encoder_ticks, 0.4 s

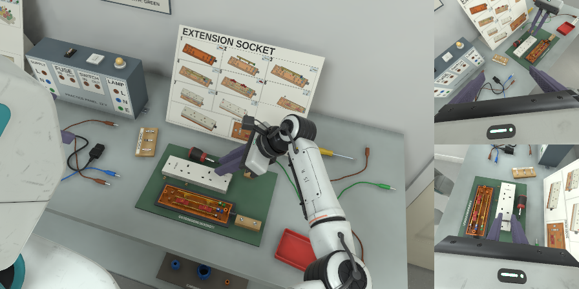R joints 74 40 -68 74 -72 79 -64, 552 -138 79, -2 61 -79, 100 5 1, 24. L joints 63 61 -21 133 -88 97 26, 413 204 266, 52 -39 -76, -61 -80 0, 128. Torso joints 338. Camera 51 -293 821, 59 21 -78, 36 -93 3
2891,2507,1271,2888,1232,2952,1322,24,2767,2741,1814,3557,1046,3146,2344,128,338

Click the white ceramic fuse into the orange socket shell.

2872,2531,1231,3112,1196,2844,1498,0,2771,2739,1813,3556,1047,3149,2345,128,337
